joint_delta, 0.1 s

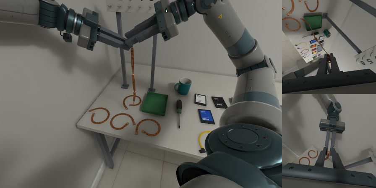R joints 58 78 -13 126 -76 69 -20, 520 -333 425, 67 57 -48, 74 -50 44, 24. L joints 126 -7 -122 70 24 48 64, 537 -332 400, -30 -84 -46, 74 -51 44, 12. Torso joints 596. Camera 120 -58 571, 59 -49 -65, -64 -77 0

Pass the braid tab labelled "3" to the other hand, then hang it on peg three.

L500500500500500500500488
